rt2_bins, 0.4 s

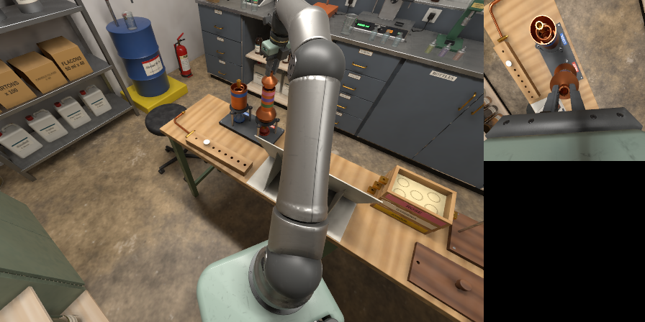R 664 -258 349, 17 4 -98, 21 -98 0, 20. Base. Head -21 53. Camera 2 123 765, 56 -22 -80, -36 -93 0

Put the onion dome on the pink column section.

0 127 128 123 126 129 128 234 128 128 128 128 128
